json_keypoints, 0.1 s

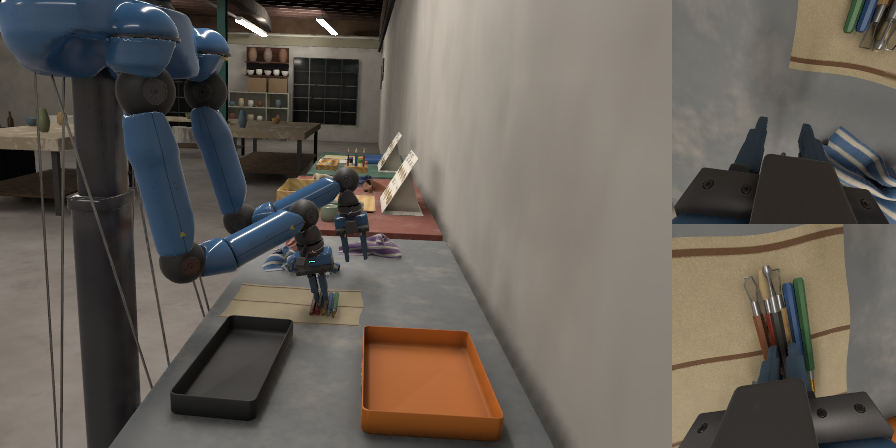R 420 49 831, 21 12 -97, 98 0 21, 12. L 504 259 882, 17 0 -99, -99 0 -17, 42. Base. Camera 517 -1359 1342, -4 97 -22, 100 5 4
{"right": {"points": [395.0, 34.9, 947.2, 404.5, 49.2, 827.4, 435.6, 49.2, 834.1]}, "left": {"points": [483.8, 259.1, 1000.0, 473.8, 259.2, 876.5, 534.7, 259.2, 887.0]}, "base": [0.0, 0.0, 0.000]}

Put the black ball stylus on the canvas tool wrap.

{"right": {"points": [395.0, 34.3, 947.3, 397.3, 49.0, 825.9, 443.1, 48.9, 835.8]}, "left": {"points": [483.7, 258.9, 1000.1, 473.8, 259.0, 876.5, 534.7, 259.0, 887.1]}, "base": [0.0, 0.1, 0.000]}
